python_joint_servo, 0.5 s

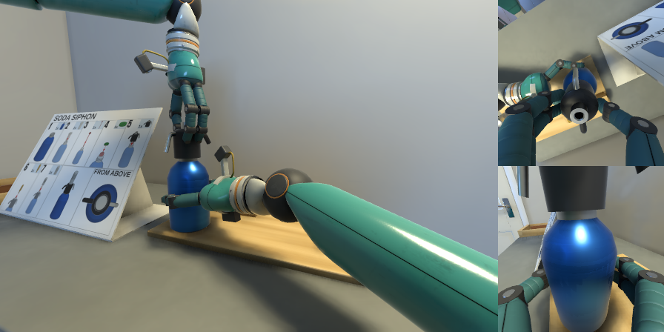R joints 67 0 -41 72 64 -27 57, 512 312 79, 26 95 -17, 96 -27 0, 72, tips 0 -45 145, 12 43 146, -12 45 146. L joints 114 81 -78 95 -74 95 103, 511 310 201, -1 1 -100, 45 89 0, 42, tips 0 29 145, 12 -30 146, -12 -30 146. Torso joints 425. Base. Head 23 8. Camera 187 36 197, 91 39 -15, 39 -92 0
right.servo_j([1.171, -0.002, -0.723, 1.254, 1.116, -0.471, 0.992])
right.gripper.move(0.072)
right.move_thumb(0.000, -0.045, 0.145)
right.move_index(0.012, 0.043, 0.146)
right.move_middle(-0.012, 0.045, 0.146)
left.servo_j([1.984, 1.414, -1.361, 1.656, -1.298, 1.666, 1.801])
left.gripper.move(0.042)
left.move_thumb(0.000, 0.029, 0.145)
left.move_index(0.012, -0.030, 0.146)
left.move_middle(-0.012, -0.030, 0.146)
torso.move(0.425)
base.move(0.000, 0.000, 0.000)
head.move(0.403, 0.146)

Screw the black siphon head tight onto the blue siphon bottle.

right.servo_j([1.172, -0.001, -0.723, 1.256, 1.118, -0.472, 0.992])
right.gripper.move(0.057)
right.move_thumb(0.000, -0.013, 0.139)
right.move_index(0.012, 0.017, 0.142)
right.move_middle(-0.012, 0.017, 0.142)
left.servo_j([1.953, 1.400, -1.315, 1.646, -1.314, 1.687, 0.652])
left.gripper.move(0.027)
left.move_thumb(0.000, 0.000, 0.134)
left.move_index(0.012, -0.006, 0.139)
left.move_middle(-0.012, -0.006, 0.139)
head.move(0.401, 0.146)
